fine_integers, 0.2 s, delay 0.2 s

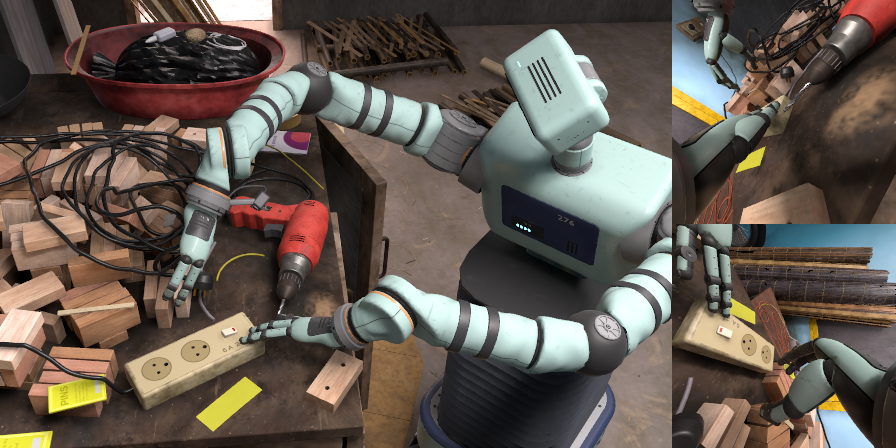R 740 -325 111, 32 -30 -90, 79 60 8, 54, tips 10 6 104, 21 73 108, 2 72 107. L 670 -151 5, 10 -18 -98, -46 86 -21, 25, tips 47 -87 63, 22 -120 81, 3 -129 86. Camera 1201 320 861, -61 -47 -64, -63 78 2
73958,-32504,11111,12228,24018,-1729,5359,1034,625,10388,2073,7330,10753,174,7160,10720,67009,-15127,526,-7467,29833,-3131,2489,4667,-8724,6259,2249,-12043,8138,334,-12902,8553

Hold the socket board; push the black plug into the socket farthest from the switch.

71402,-34266,11029,13515,24460,1662,6067,1219,254,10451,1893,7610,10589,294,7616,10541,67009,-15066,298,-7467,29885,-2931,2112,4688,-8757,6186,2240,-11962,8206,534,-12202,9253
